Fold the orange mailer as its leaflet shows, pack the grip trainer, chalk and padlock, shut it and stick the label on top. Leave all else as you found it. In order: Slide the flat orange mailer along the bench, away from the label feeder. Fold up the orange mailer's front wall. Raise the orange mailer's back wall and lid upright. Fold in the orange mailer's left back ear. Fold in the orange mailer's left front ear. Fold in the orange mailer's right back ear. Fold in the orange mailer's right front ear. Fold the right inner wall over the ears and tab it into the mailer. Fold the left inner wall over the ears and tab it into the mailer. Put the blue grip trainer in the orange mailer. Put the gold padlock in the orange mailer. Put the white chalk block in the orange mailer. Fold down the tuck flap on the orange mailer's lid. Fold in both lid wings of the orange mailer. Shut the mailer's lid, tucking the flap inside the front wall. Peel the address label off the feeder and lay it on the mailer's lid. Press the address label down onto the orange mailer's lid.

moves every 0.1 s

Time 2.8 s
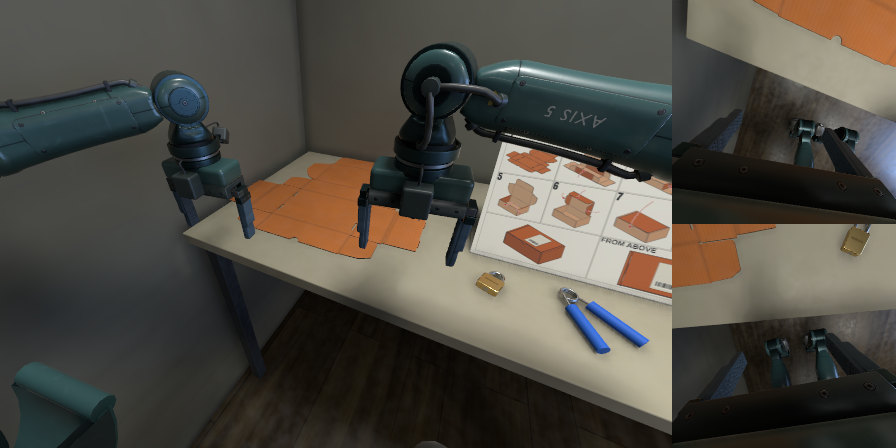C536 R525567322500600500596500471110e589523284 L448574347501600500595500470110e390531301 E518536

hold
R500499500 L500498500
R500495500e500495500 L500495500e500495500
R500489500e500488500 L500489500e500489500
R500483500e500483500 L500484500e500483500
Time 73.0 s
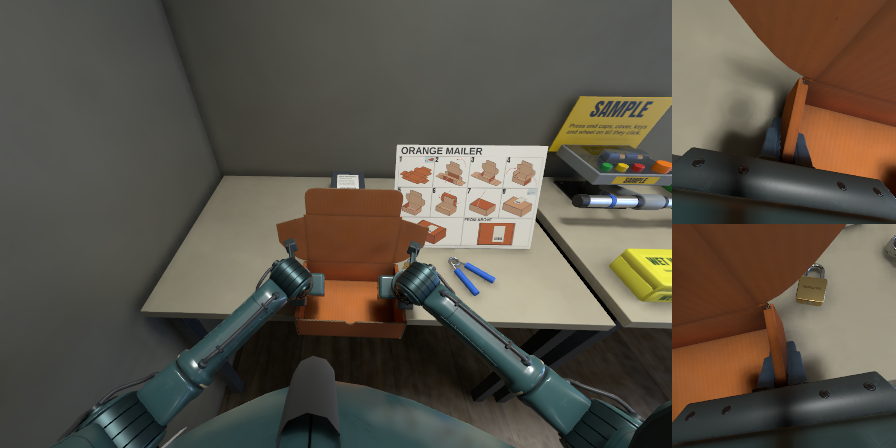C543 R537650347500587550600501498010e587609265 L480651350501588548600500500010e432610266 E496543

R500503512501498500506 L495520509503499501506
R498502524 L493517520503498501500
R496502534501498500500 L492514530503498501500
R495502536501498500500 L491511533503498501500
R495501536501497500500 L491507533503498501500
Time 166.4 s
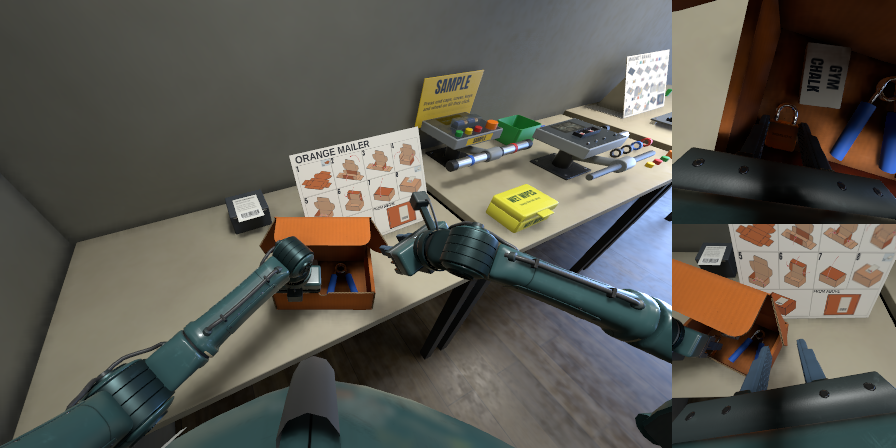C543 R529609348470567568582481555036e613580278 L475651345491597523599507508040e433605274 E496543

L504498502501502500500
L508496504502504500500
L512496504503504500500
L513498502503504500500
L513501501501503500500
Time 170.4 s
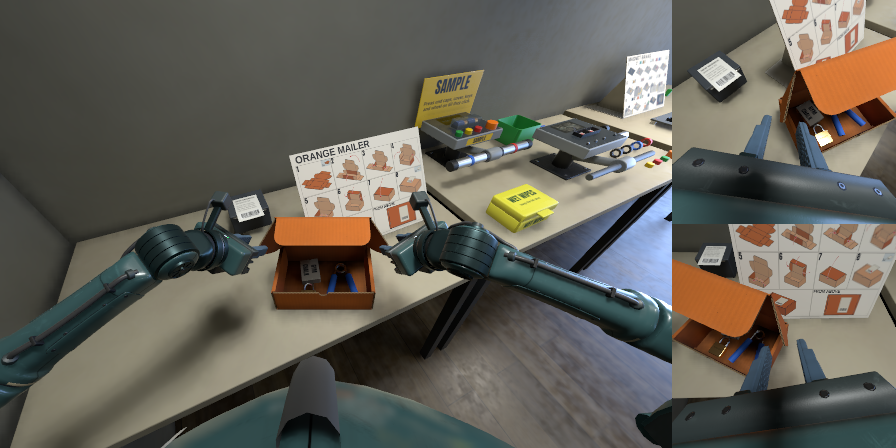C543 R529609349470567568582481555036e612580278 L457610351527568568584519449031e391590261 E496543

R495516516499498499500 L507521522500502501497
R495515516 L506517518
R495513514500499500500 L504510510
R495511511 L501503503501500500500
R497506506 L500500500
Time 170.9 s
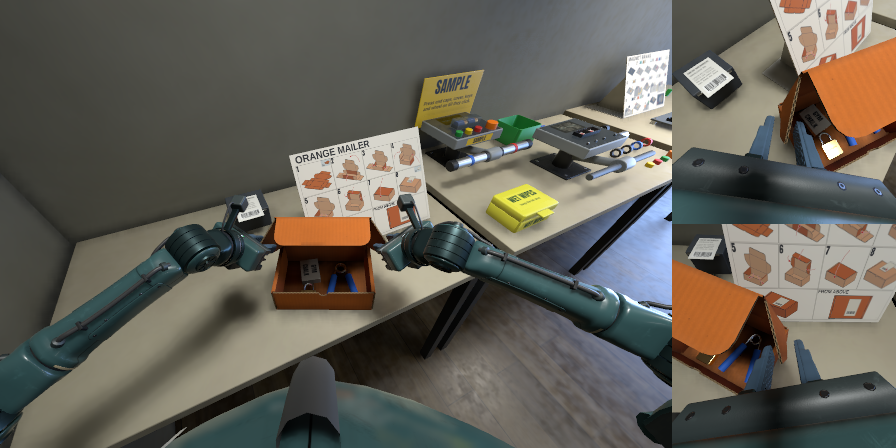C543 R526617357469568567580481557029e608583281 L460617358527568568583520447028e396592264 E496543

R499502502
hold
R500500500500500500493 L500500500500500500493
hold
L500500500500500500493
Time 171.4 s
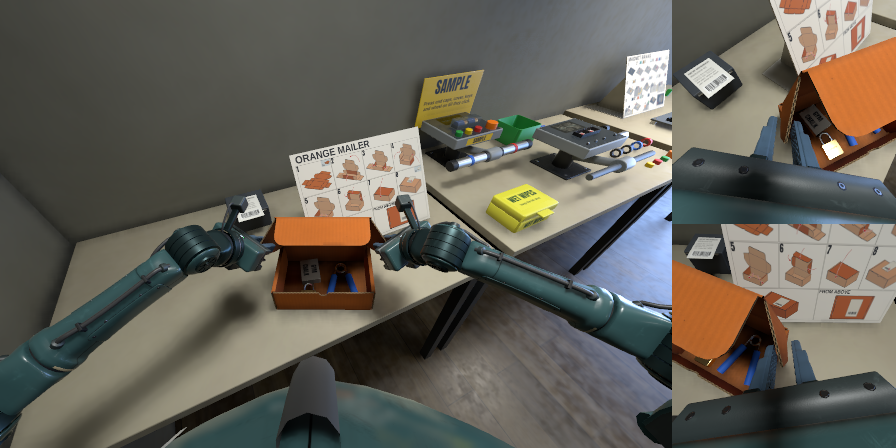C543 R526617357469568567580481557022e607584281 L460617358527568568583520447017e396592264 E496543

R500500500500500500493
L500500500500500500494
R500500500500500500494
L500500500500500500497
R500500500500500500497
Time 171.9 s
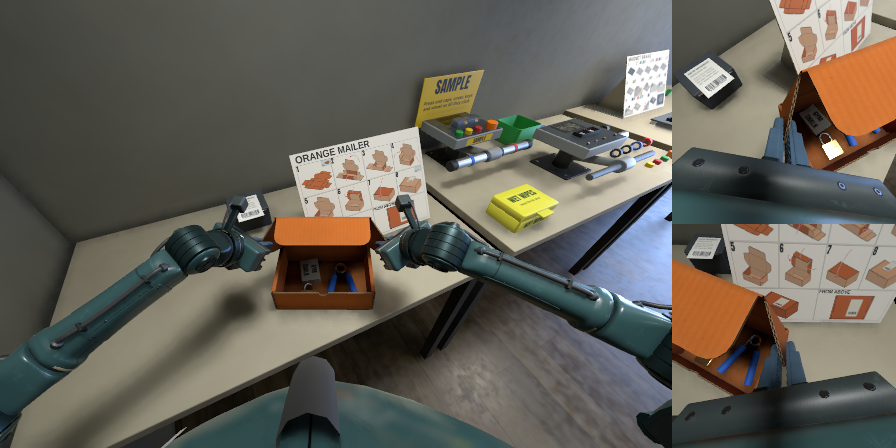C543 R526617357469568567580481557004e607584281 L460617358527568568583520447005e396592264 E496543

L500500500500500500497
R500500500500500500497
hold
hold
R500500500500500500504
L500500500500500500504
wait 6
L500499500
hold
hold
R497498500495508503500 L503497501495492497500
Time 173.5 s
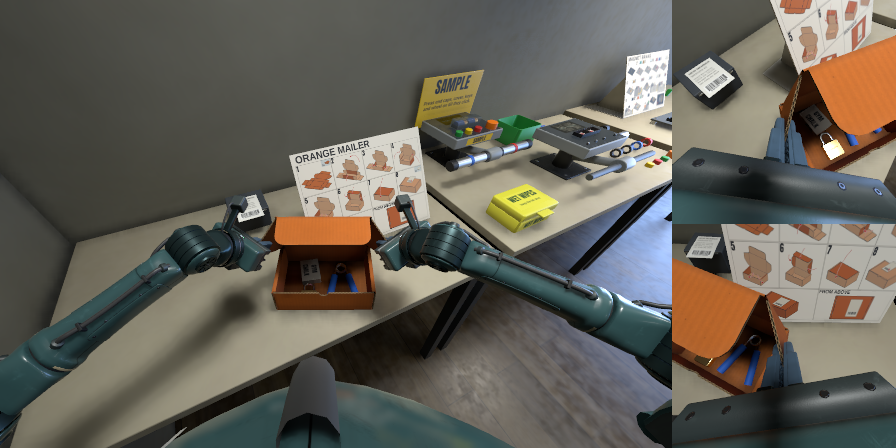C543 R526617357469568567580480557002e607584281 L459617358527568568583520448002e396592264 E496543

R494496500490517505500 L506495501490484495500
R491496500489523506500 L508495500488478494500
R489497498491525506500 L509496499490476494500
R489498497493526506500e468512514 L510497498493474494500e529509514
R488499496496526506500 L511498496496473495500e529509511
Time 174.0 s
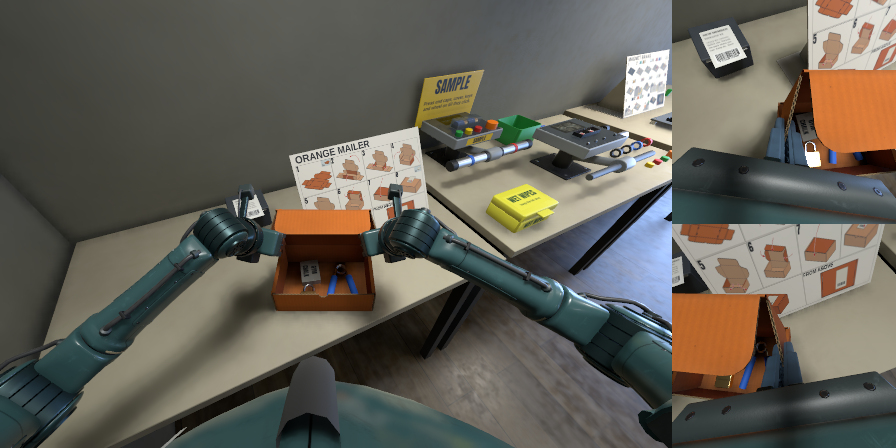C543 R522615357488576564597496522002e593590288 L464615357509577563598504481002e409597271 E496543

R489502493501525505500 L511501493502476495500
R490505489507522505500 L509505489509480496500
R495511485516512503500 L504511485517490497500
R499516483522502501500 L501515483523498499500
R502517484523498499500 L499516484524502501500
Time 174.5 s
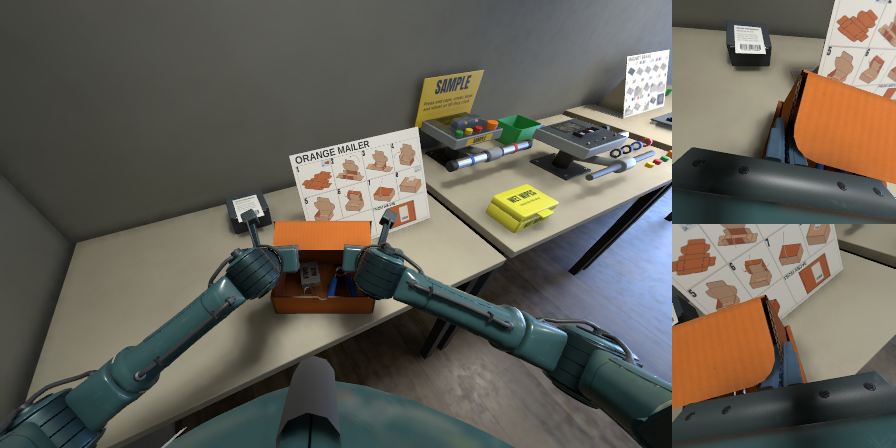C543 R518619351502561579600504494003e587599282 L467619352495562579600497509002e413605262 E496543

R502516486521497499500 L499514487521503502500
R501510492513498499500e507504488 L499508493513502501500
L500503497
L500500500500500500500
hold
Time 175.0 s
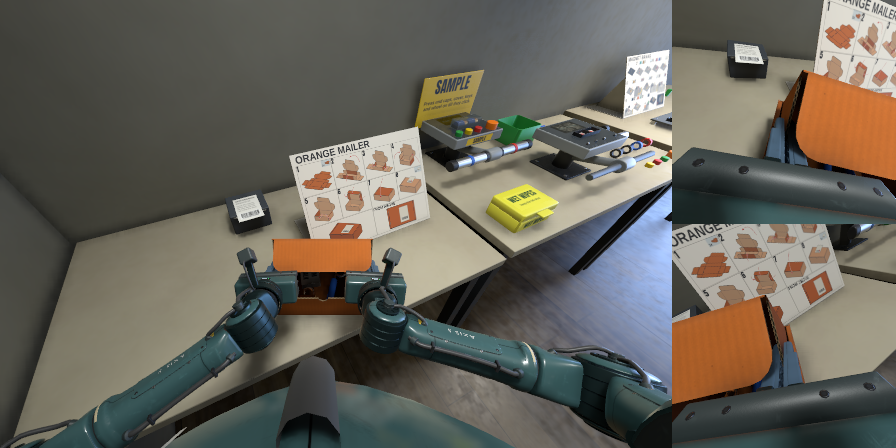C543 R519623347501544590600504497002e590601276 L467624348496545589600497506002e410608252 E496543

R500500500500500500520
hold
hold
hold
R500499498 L500499500501500500500
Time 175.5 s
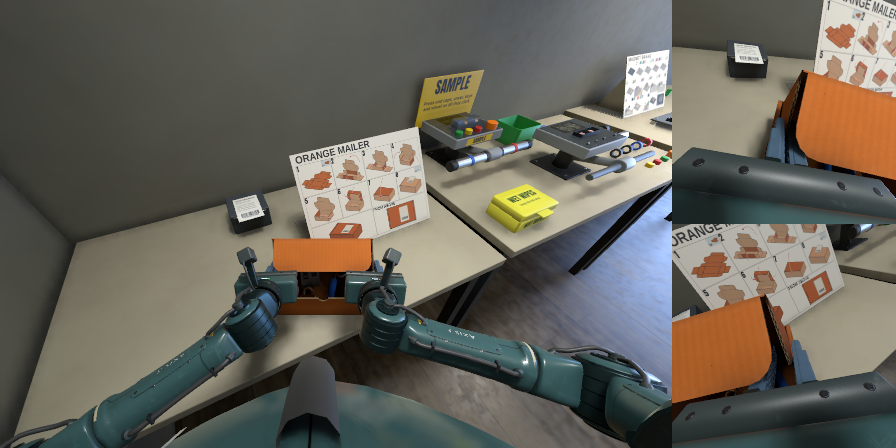C543 R519623347501544590600504497022e590601276 L467624348496545589600498505002e410608252 E496543

R501493488500498498500
R504487478499495497540 L500499500
R510482476495488495540
R516481481491482494540
R521481491488477494533e551454502
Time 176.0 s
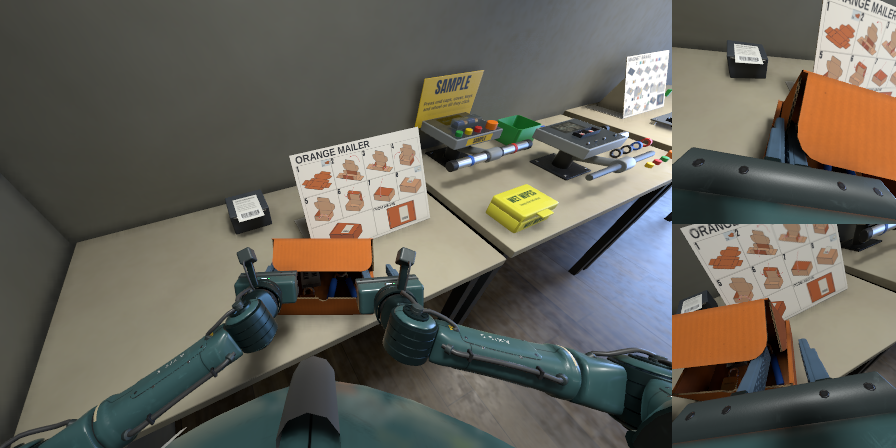C543 R522617338490550586599498513046e601595274 L467624348496545589600498505002e410608252 E496543

R524484498485475494500
R525484501483474494500
R523484501483474494500
R517483502484474493500
R509482504484474491500
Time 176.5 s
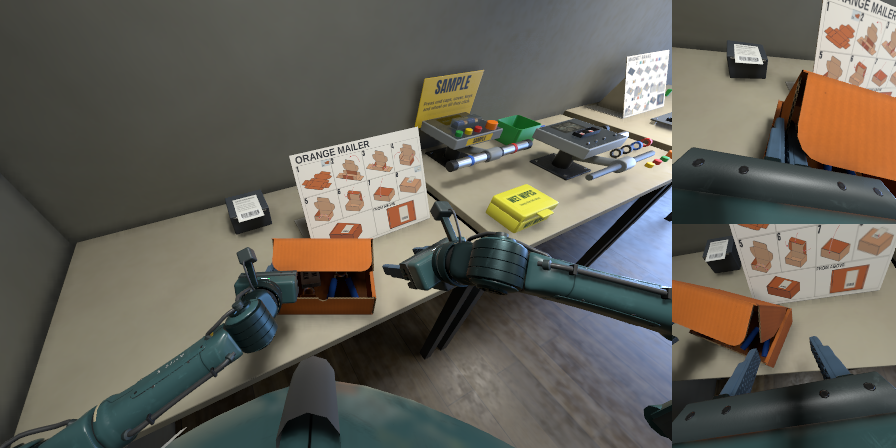C543 R534609338464573557582496557070e622567274 L467624348496545589600498505002e410608252 E496543

R497481506485475489500
R487482508487475488500
R480482509488475486500
R475481510489474485500
R472480511489474484500
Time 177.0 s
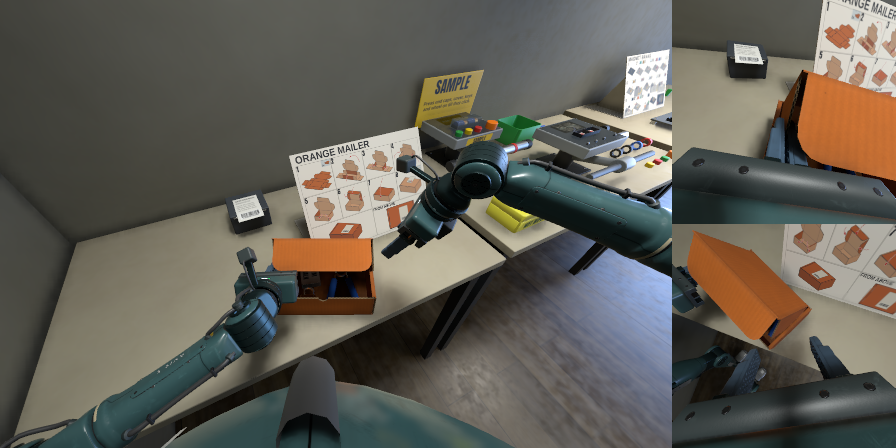C543 R527599343465591521547497588070e610560293 L467624348496545589600498505002e410608252 E496543

R472482512489475484500
R467486511490476484500
R461493509490478485500
R455501506491482487500
R454508503492487489500e434491519
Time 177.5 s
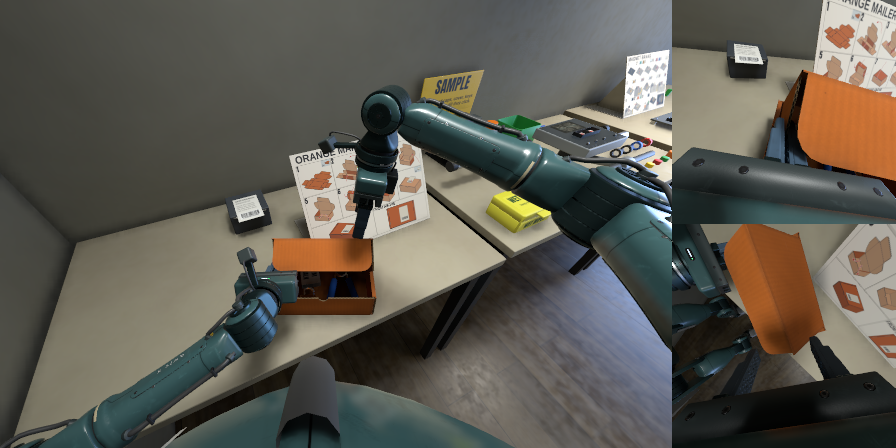C543 R509593348489599493508508599070e578552313 L467624348496545589600498505002e410608252 E496543

R459511502494490491500e442493511
R467509502496493494500e452495506
R481506501498496497500e473497502
R493502500499499499500
hold
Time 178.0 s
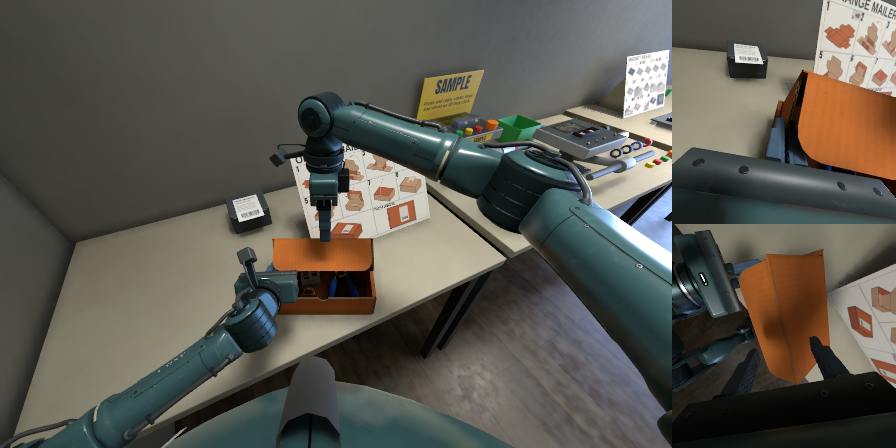C543 R495597348500599485498515599070e558550316 L467623348496545589600498505002e410608252 E496543

hold
hold
R501508500501500500497 L500499500501500500490
R501517499501500500493
R501522497501500500500
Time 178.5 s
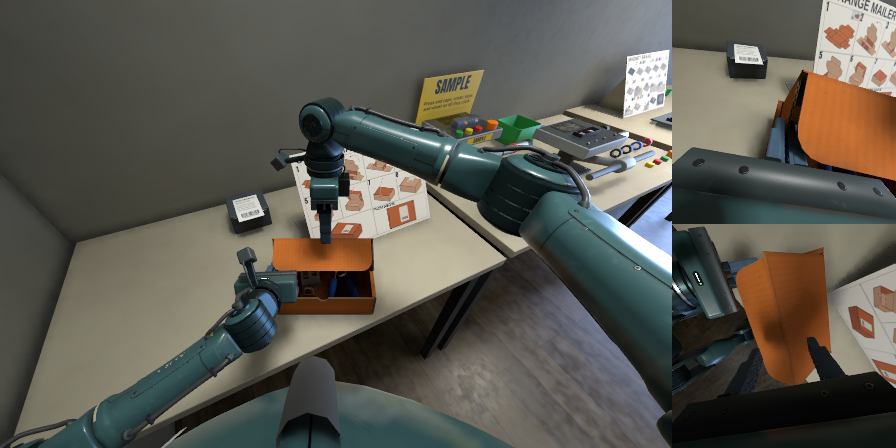C543 R495600348500599486498514599063e558552316 L467623348497545589600498505002e410608252 E496543

R501522497503500500492 L500500500500500500520
R501520496505500500500
R500517497506500500500 L500499498
R500510498504500500500 L499493489500502501500e491496497
L496488480499505503504e482492495
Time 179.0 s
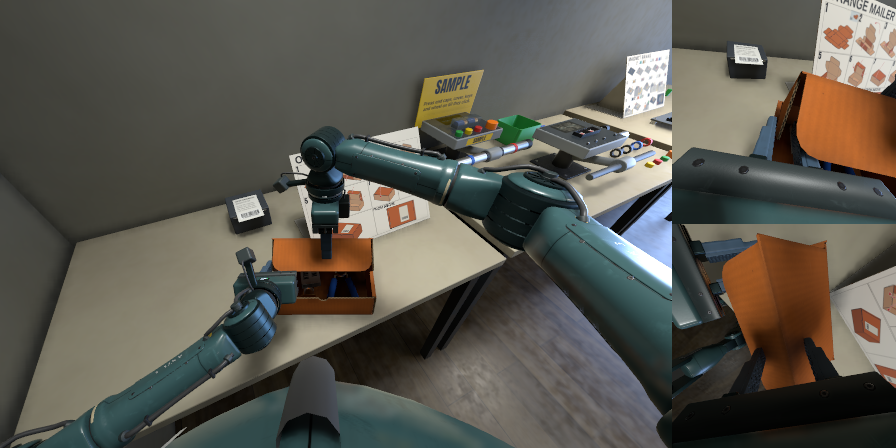C543 R495609346500600493498507600055e561556315 L466622346497545589600498504022e409607251 E496543

R500500500501500500500 L489486478495507505500e474486495
R500502500502500500496 L482488482491509506500e468479499
R500507497511500500500 L470495493484510507500
R500514494520500500493 L461501502479511508500
R500516492527500500500 L461502505480510507500
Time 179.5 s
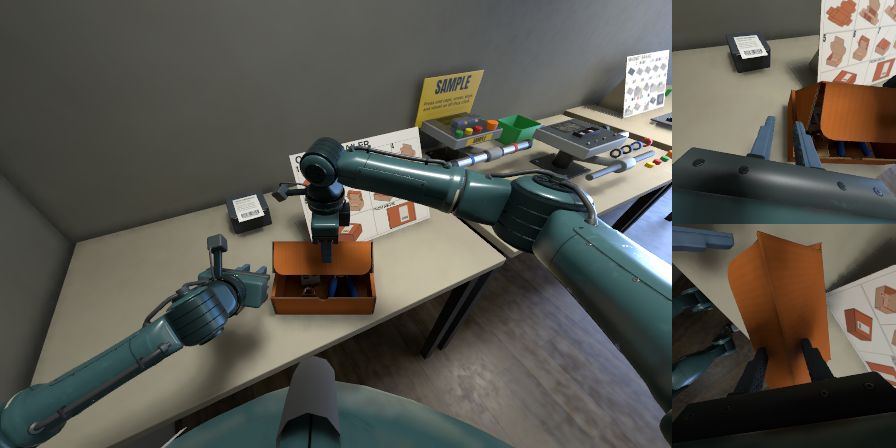C543 R495612345500600508498492600046e566558315 L455618340505563578599508487025e392595253 E496543

R501518492529500500494 L467501504484508506500
R500518493530500500495 L481501502490505503500
R500518494529500500500
R500517495525500500497 L500501500499500500500
R500516495520500500500
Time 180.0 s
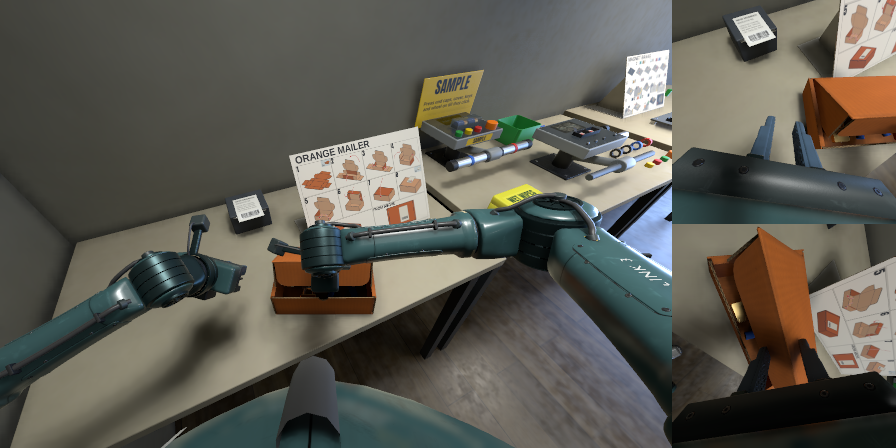C543 R495621341499583556498444583039e570564312 L446618341508574567597510477025e385586255 E496543

R500511497512500500500
hold
R500500501501500500500
hold
hold
R499507498498499500500e499500500
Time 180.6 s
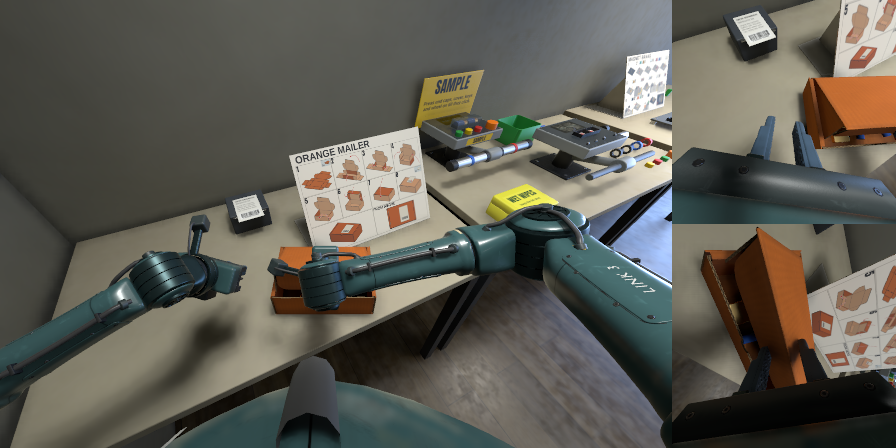C543 R495623340499576565499435576039e569567311 L446618341508574567597510478025e385586255 E496543

R498514495494499500497e499503499
R498517493487499500508e500502499
R499516493482499500500
R500510496487500500500
hold
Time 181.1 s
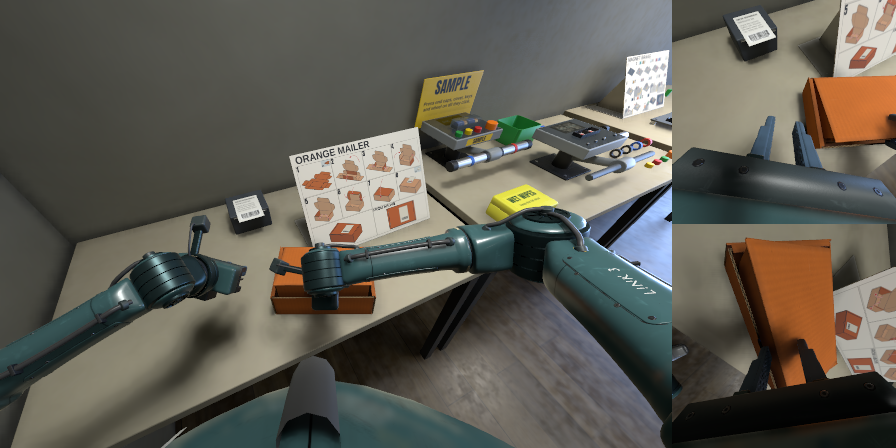C543 R495630337498587549498451587037e569567311 L446618341508574567597510478025e385587255 E496543

hold
R500501500
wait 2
R500507498505500500516
R499511495508500500522
R499511492496500500500
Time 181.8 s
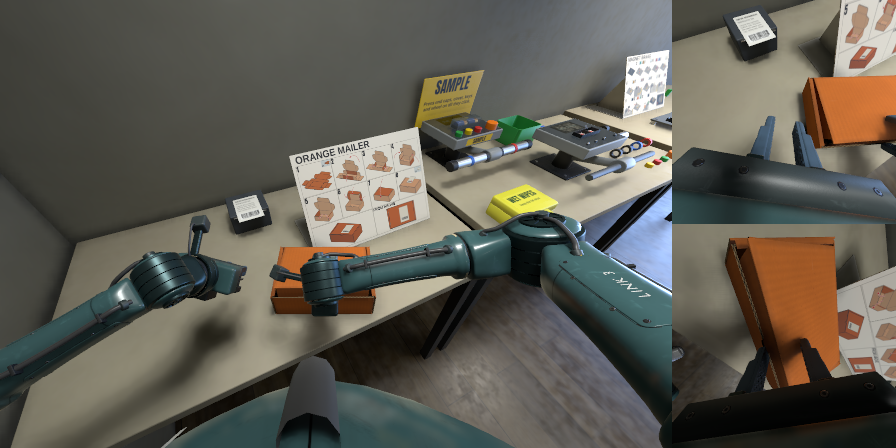C543 R494632336498584554498446584048e569569311 L446618341508574567597510478025e385587255 E496543

R500511491480500500515
R500508494472500500500
R500508494471500500500
R500509495479500500500
R500511497489500500500
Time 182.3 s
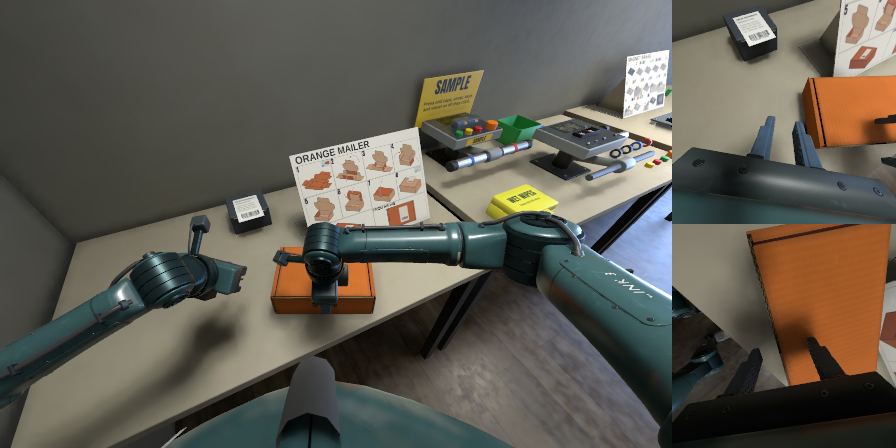C543 R494636333499599517498483599064e568570310 L446618341508574566597510478025e385587255 E496543

R500508498
R500506499
hold
hold
R500500499
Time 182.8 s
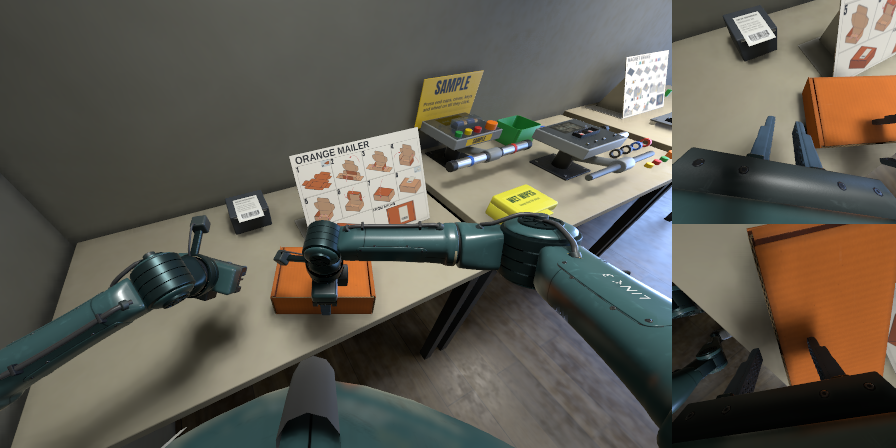C543 R494637333499599515498485599064e568570311 L446618341508574567597510478025e385587255 E496543

R500494499 L500500501
R501488500
R501485501499500500500
R501491500
R500497500
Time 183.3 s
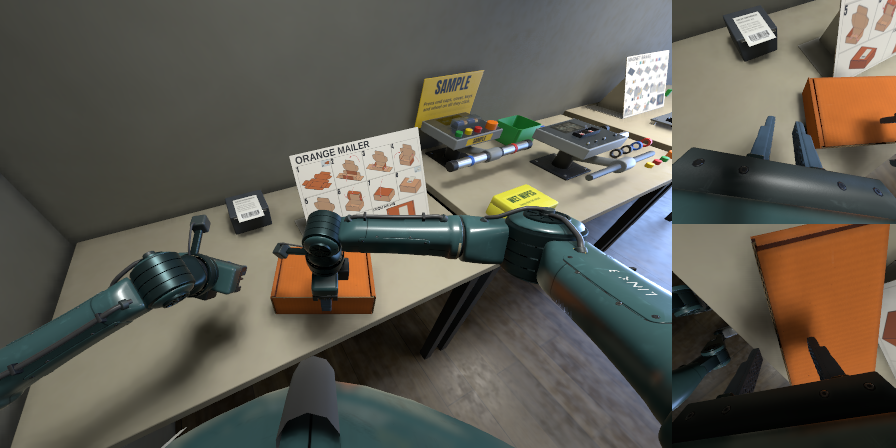C543 R495632333499599513498487599063e568568311 L446618341508574566597510478025e385587255 E496543

hold
hold
R501489501e502492503 L498501509503503509500
R504480503500502501460e506487504 L497501518507507518500
R515478509500510503460 L496500524509509523500
R526481515499518506460 L496500525510509525500
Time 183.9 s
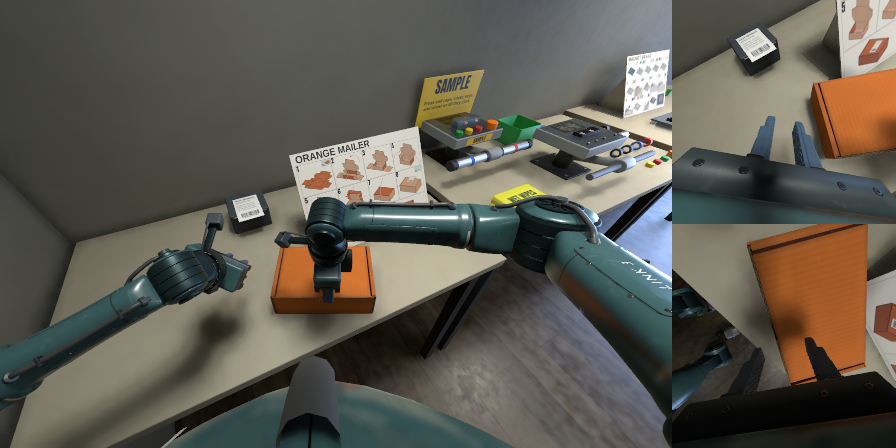C543 R497626334498599513504487599053e572564312 L445618347498570572590532472025e388587259 E496543

R533484520499523508500 L496501526510509525500
R536486523499525509500 L496502526510510525500
R537487523498525509500 L496504527509510525500e509499514
R537487523498525509500 L496507527510509525500e510499514
R537487524498526509500 L496510529510509526500
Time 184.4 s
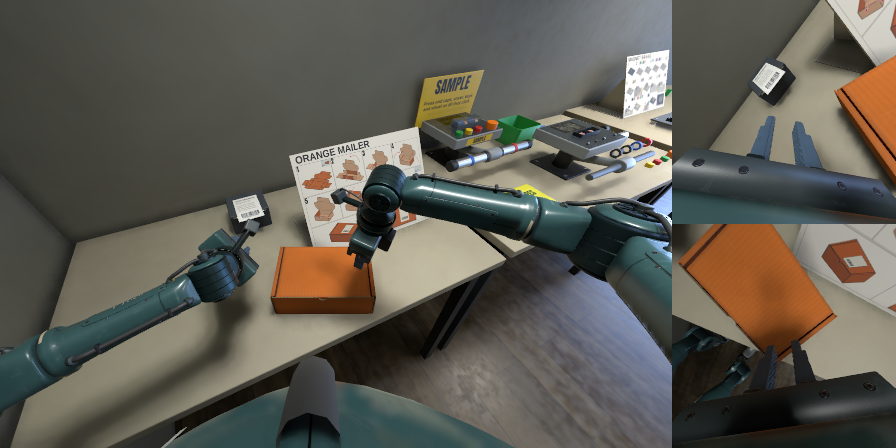C543 R516618346488598513547494588022e590562306 L442620361483551584560573468025e394588267 E496543

R536488523499525508500 L496514528510509525500
R532489520499522507500 L496517530509510525500
R525491516499517506500 L495520532509510525500
R513495509499510503500 L494521538509509523500
L494522541508508520500
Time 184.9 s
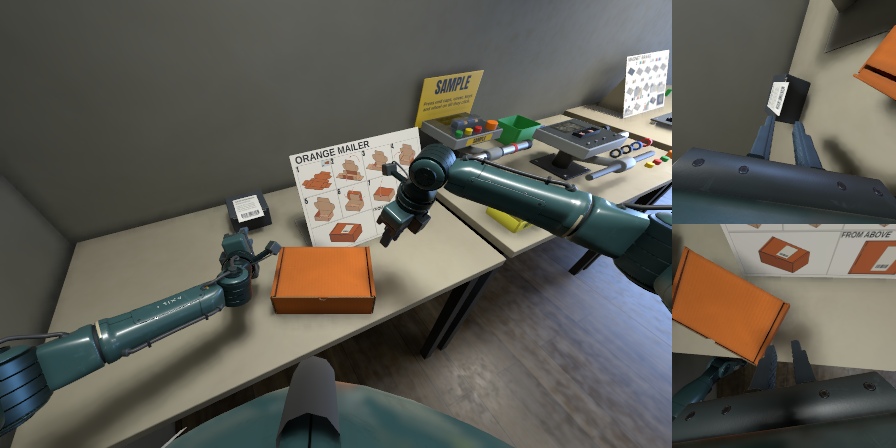C543 R530613355482597516575503567022e600561301 L440629379480527594516596476025e402591274 E496543

R500500501 L494517538505505512500
L495510531
L496505518
R500500499 L498502507
hold
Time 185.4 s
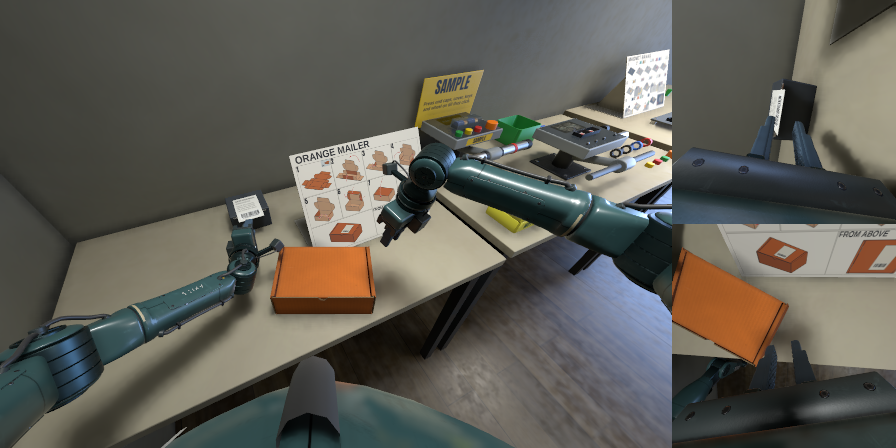C543 R530613355482597516575503566022e600561301 L437634392481521596504598480025e412592280 E496543

hold
hold
L498501507
L497501515e510495511
L497501520
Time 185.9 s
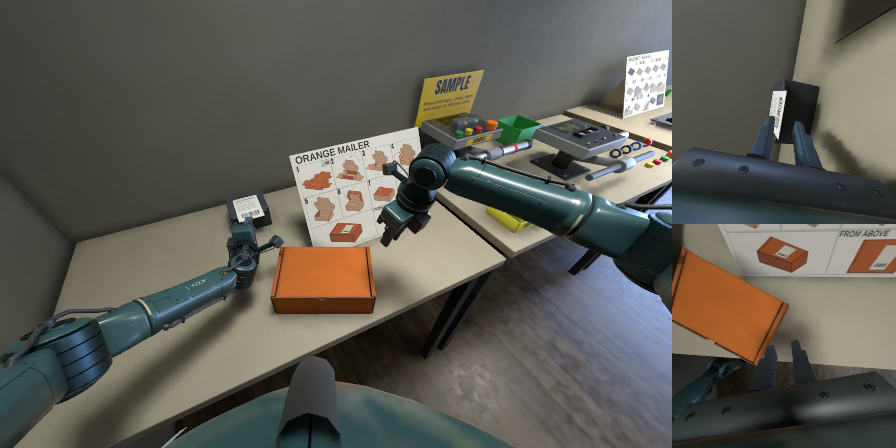C543 R530613355482597516575503566022e600561301 L437634396481521596504598480025e414591282 E496543

L498502520
L497502519
L497501517
L498501511
L499500504
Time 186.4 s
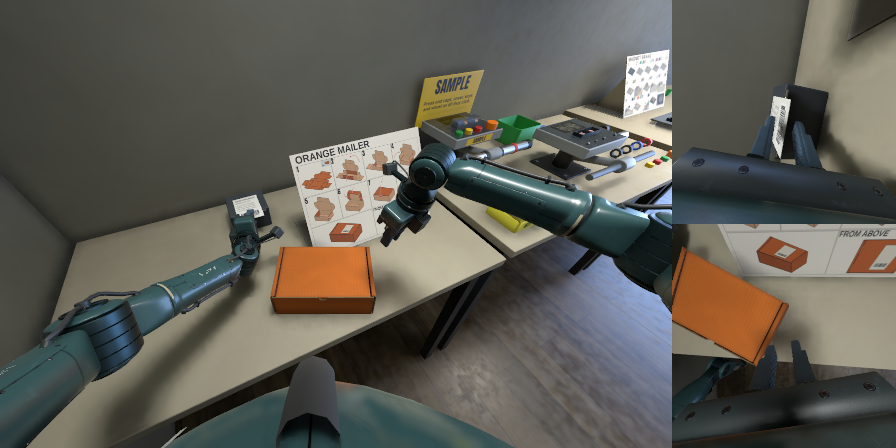C543 R530613355482597516575503566022e600561301 L435635404481521596504598480025e423589288 E496543

hold
L499500499500500500497
hold
L500500500500500500497
hold
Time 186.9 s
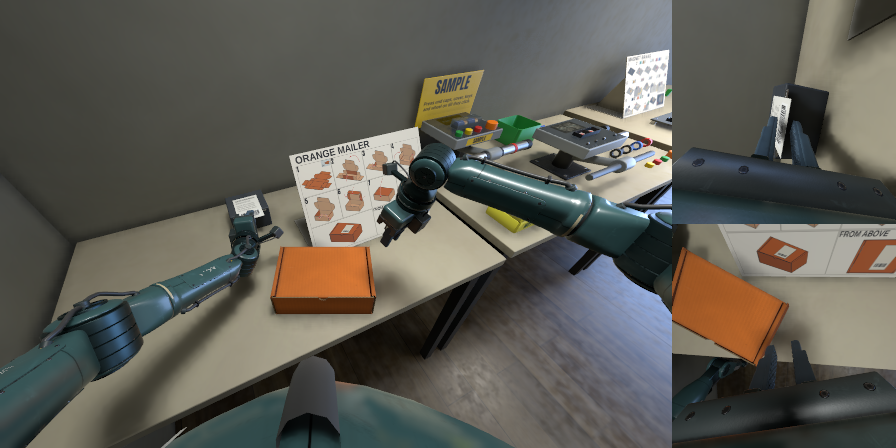C543 R530613355482597516575503566022e600561301 L435635404481521596504598480019e422589288 E496543

L501500500500500500497
hold
L500500500500500500497
hold
L500500500500500500497
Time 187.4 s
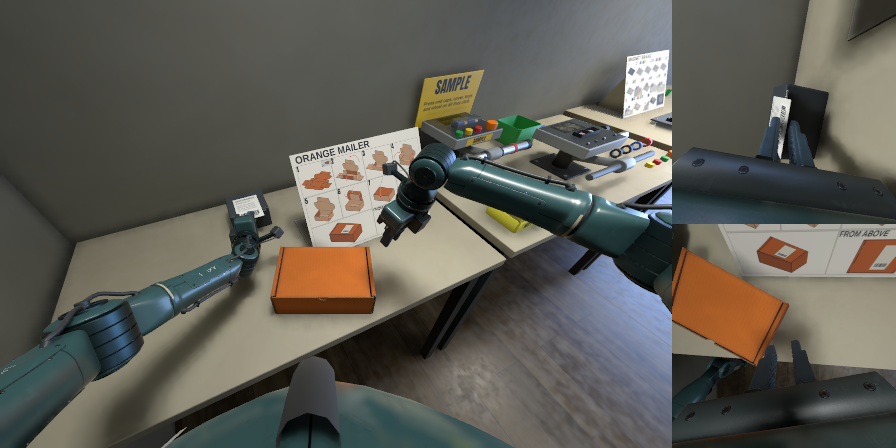C543 R530613355482597516575503566022e600561301 L435635404481521596504598480010e422589288 E496543

hold
L500500500500500500497
hold
L500500500500500500497
hold
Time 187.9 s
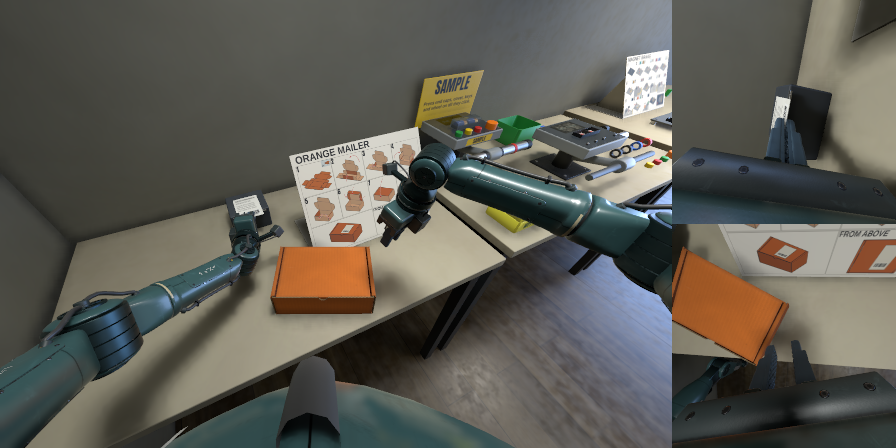C543 R530613355482597516575503566022e600561302 L435633404481519596505598481000e422589288 E496543

L500504499
L501498496
L503489493
L504480491
L504476491
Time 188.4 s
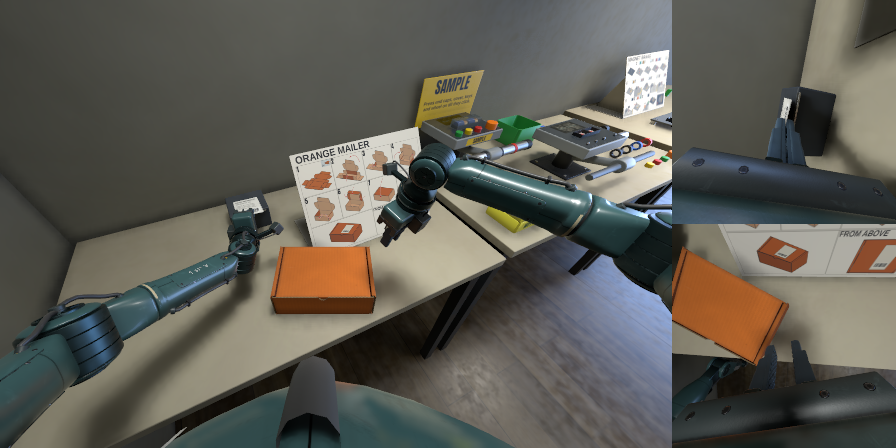C543 R530613355482597516575503566022e600561301 L437628401481521596505598480000e417588286 E496543

L504475491
L504475491
L504477492
L504480493e488491499
L502488495
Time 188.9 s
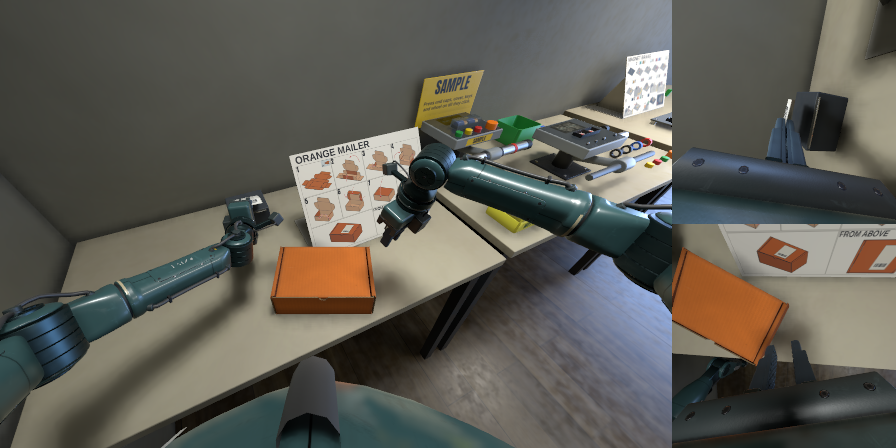C543 R530613355482597516575503566022e600561301 L439616396481521596504598480000e408585284 E496543

hold
hold
hold
L511500492500502500500
L523500482500505500500
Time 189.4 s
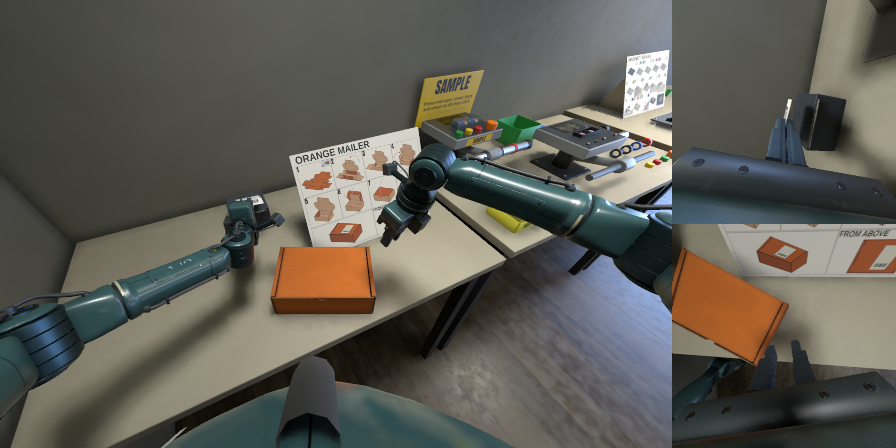C543 R530613355482597516575503566022e600561301 L442616394483521596504598479000e407584283 E496543

R500500500 L533500472500507500500
L537500468500508500500
L540499467500508500500
L540499466500509500500
L540499466500509500500e499505495
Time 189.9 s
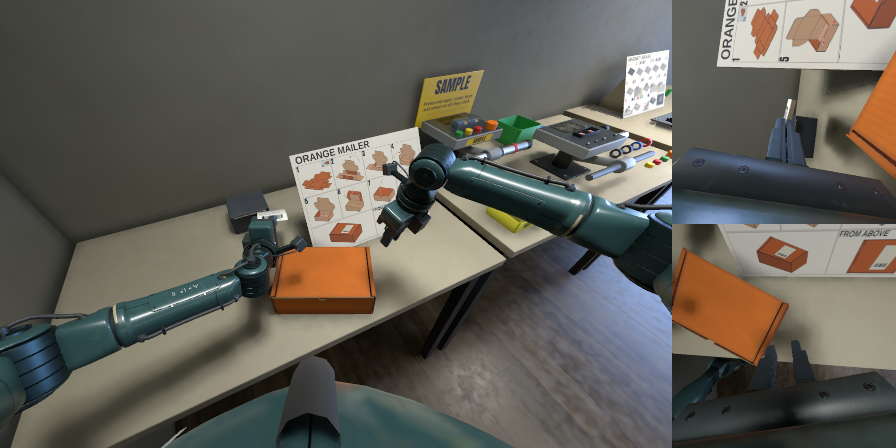C543 R530613355482597516575503566022e600561301 L461616377498521598501598479000e405588279 E496543

L540501465500509500500e501505496
L541500466500509500500e504507497
L541500466500509500500e506509497
L540500466500508500500e508509497
L540499466500508500500
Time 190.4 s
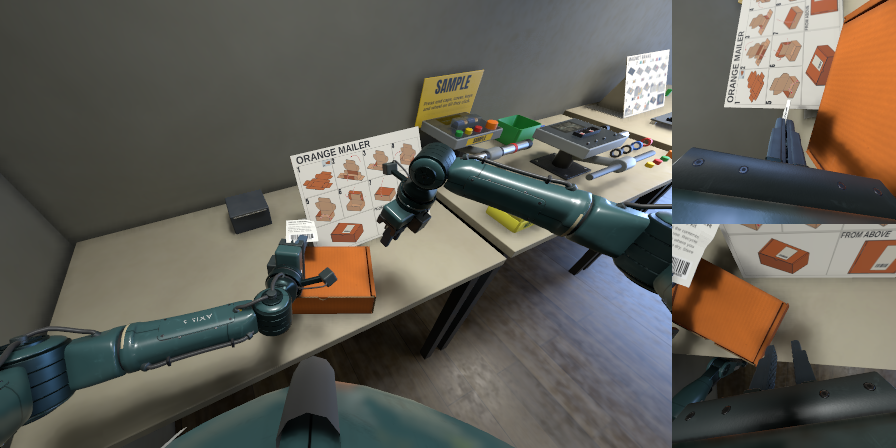C543 R530613355482597516575503566022e600561301 L483616359513521597497598479000e407592277 E496543

L540500466500509500500
R499501500 L538501468500509500500
R489503502500503499500 L529505475500506500500
R479506504500505498500 L519510482500504500500
R470508505500507497500 L509515489
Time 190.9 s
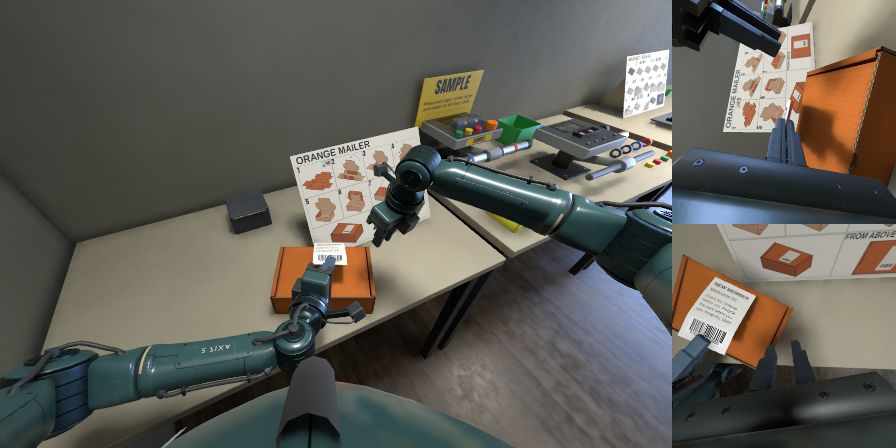C543 R524615356485597517578501563022e596562304 L498619346524521595494598479000e413597275 E496543

R467509506500508496500 L503518494e503505497
R466510506499508496500e463501516 L501518496
R466510506499508496500e461499515 L500517496
R466509506500509496500 L500517494
R466509506500509496500 L500516494
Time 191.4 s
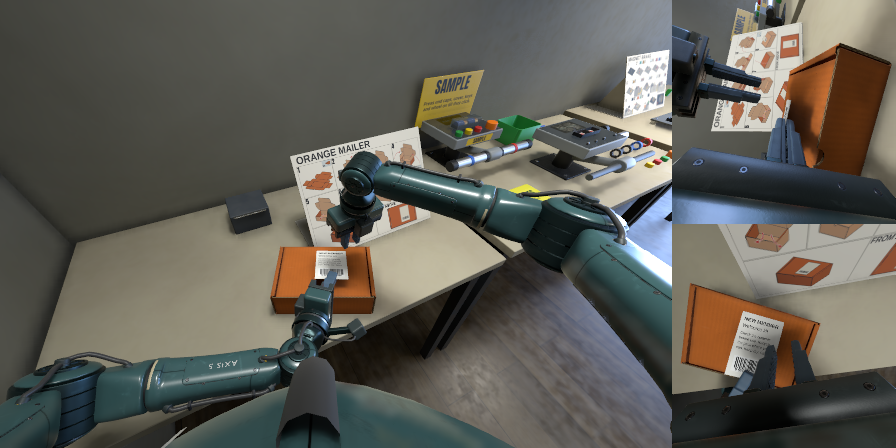C543 R506620359495598517587496550022e576563311 L498628343524521595494598479000e414600272 E496543

R470508505500508497500 L500509496
R474507504500506497500 L500504498
R485504502
R494501501500501500500
hold
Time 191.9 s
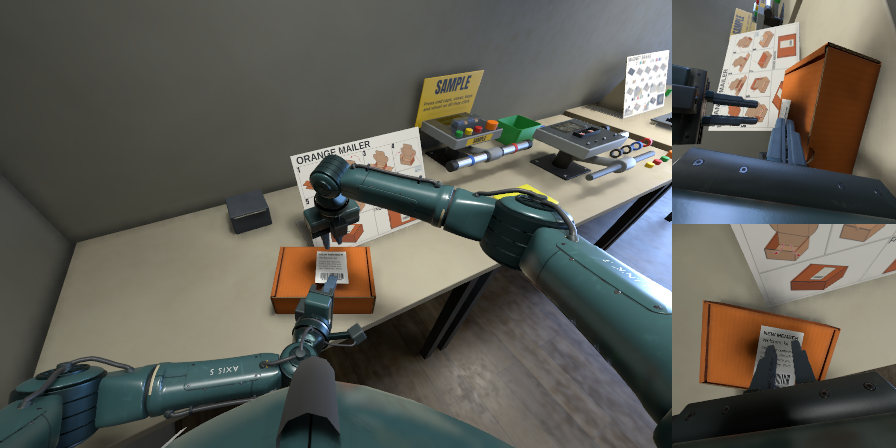C543 R497622361499599517590493543022e562564313 L499630343524521595494598479000e415600271 E496543

hold
L500500498500503499500
L500500495500505499500
hold
hold
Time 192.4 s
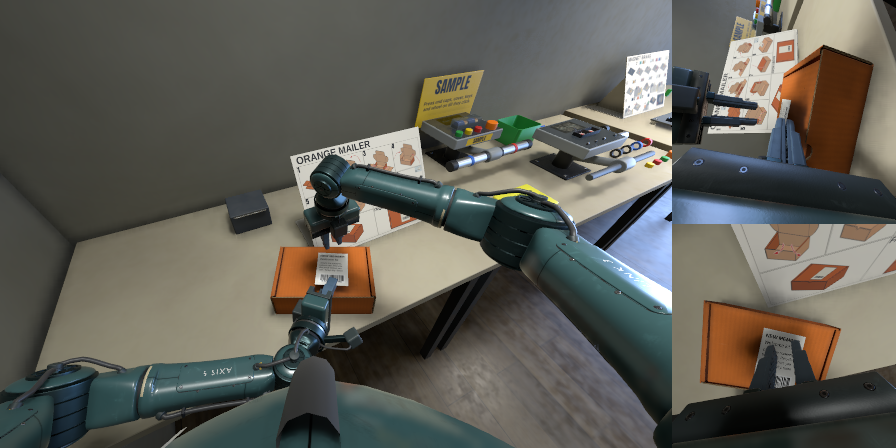C543 R497622361499599517590493543022e562564313 L499630341528521594494598480000e413600271 E496543

hold
R500509500
R500517499500501500500
R499522498
R499521499
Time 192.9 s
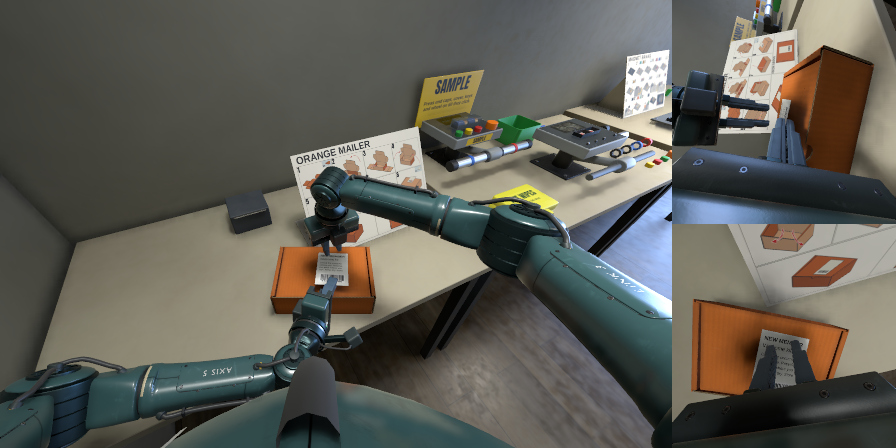C543 R497629360499599517590494543022e562567312 L499630341528521594494598480000e412600271 E496543

R499517499
R500513500
R500510500
R500509500
R500506500
